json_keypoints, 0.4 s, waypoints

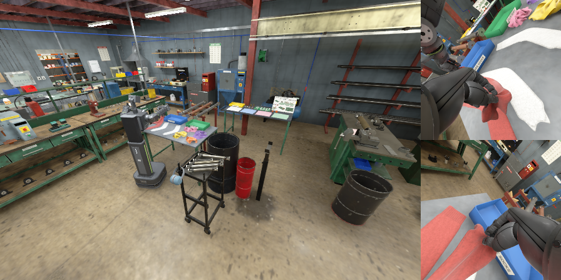R 629 -90 972, 0 0 -100, 100 3 0, 0, tips 13 29 104, 18 41 105, 4 41 105, -11 38 102, -23 40 92. L 386 -10 972, 0 -1 -100, -68 73 0, 0, tips 12 -34 106, 17 -46 106, 1 -44 105, -10 -38 103, -23 -40 91. Base. Camera -1776 -1369 1990, 85 15 -51, 16 -99 -2
{"right": {"points": [628.5, -90.1, 1091.8, 618.5, -90.4, 971.8, 638.5, -89.9, 971.8], "thumb": [12.9, 28.9, 104.4], "index": [18.3, 41.4, 105.2], "middle": [4.5, 40.6, 105.1], "ring": [-10.5, 38.4, 101.8], "little": [-22.7, 39.7, 91.5]}, "left": {"points": [386.2, -9.4, 1092.2, 379.1, -3.1, 972.2, 392.7, -17.8, 972.3], "thumb": [12.1, -33.9, 105.5], "index": [17.3, -46.2, 105.9], "middle": [0.8, -43.9, 105.4], "ring": [-10.5, -37.9, 102.7], "little": [-23.4, -40.0, 91.5]}, "base": [0.0, 0.0, 0.000]}

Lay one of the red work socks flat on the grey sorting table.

{"right": {"points": [661.3, -15.7, 1004.9, 651.5, -16.0, 884.9, 671.5, -15.3, 884.9], "thumb": [16.9, 61.8, 87.4], "index": [15.1, 23.0, 95.2], "middle": [4.3, 32.1, 100.4], "ring": [-10.5, 38.2, 101.7], "little": [-22.7, 39.7, 91.6]}, "left": {"points": [399.9, 70.2, 1004.3, 393.7, 78.0, 884.3, 407.3, 63.3, 884.3], "thumb": [17.2, -70.2, 85.8], "index": [16.6, -27.5, 96.6], "middle": [4.0, -33.4, 100.2], "ring": [-10.5, -37.7, 102.6]}, "base": [-0.1, 0.2, 0.000]}
